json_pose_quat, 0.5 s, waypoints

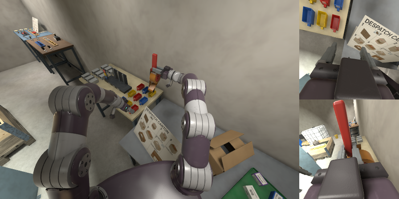R 718 -257 507, 78 62 -1, 62 -78 -4, 22. L 533 -6 335, 28 -35 -89, -79 -62 -1, 76. Base. Camera 23 -26 956, 66 -18 -73, -26 -97 0
{"right": {"position": [0.718, -0.257, 0.507], "rotation": [0.247, -0.676, -0.220, -0.658], "gripper": 0.022}, "left": {"position": [0.533, -0.006, 0.335], "rotation": [0.097, 0.874, -0.427, 0.208], "gripper": 0.076}, "base": [0.000, 0.000, 0.000]}

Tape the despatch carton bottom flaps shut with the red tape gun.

{"right": {"position": [0.717, -0.255, 0.509], "rotation": [0.246, -0.675, -0.221, -0.659], "gripper": 0.012}, "left": {"position": [0.533, -0.005, 0.335], "rotation": [0.098, 0.874, -0.427, 0.209]}, "base": [-0.105, -0.043, -0.157]}
